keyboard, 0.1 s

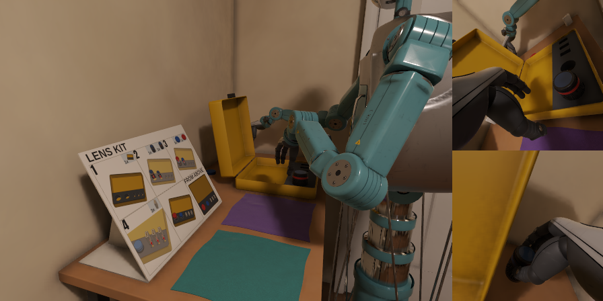R 94 307 1400, -37 92 -13, -75 -21 63, 39, tips 15 20 124, 22 74 125, 4 74 125. L 206 284 923, -5 98 19, 16 19 -97, 66, tips 15 -7 124, 21 -87 125, 4 -87 125. Base. Camera 407, 0 24 97, 100 0 0

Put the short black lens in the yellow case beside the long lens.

R> d22 r2 s7 x14 L> x1
